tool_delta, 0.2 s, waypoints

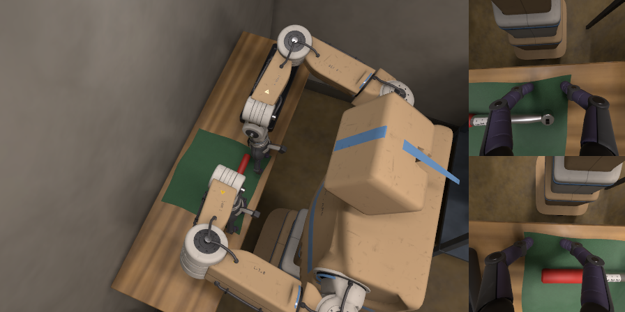R 93 1163 522, 16 99 -7, -38 -1 -92, 44, tips 0 -31 146, 0 29 146. L 8 1163 322, 17 98 -6, -38 1 -92, 44, tips 0 31 146, 0 -30 146. Base. Camera 1179, -1 90 43, 100 1 0

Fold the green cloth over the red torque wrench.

R500514503500500500501t500500500i500500501 L500487503500500500500t500500500i500500500 B500500500
